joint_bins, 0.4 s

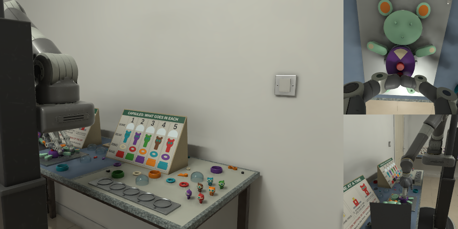R joints -97 51 -33 116 47 35 99, 230 437 54, 0 0 -100, 9 -100 0, 0, tips 0 -12 157, 30 121 160, 0 7 159, -30 122 159. Torso joints 855. Base. Camera -376 -929 441, 73 67 -15, 67 -74 1

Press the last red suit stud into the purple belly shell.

133 136 135 123 135 123 125 0 128 128 128 128 126 129 128 128 128 128 125 131 127 128 128 128
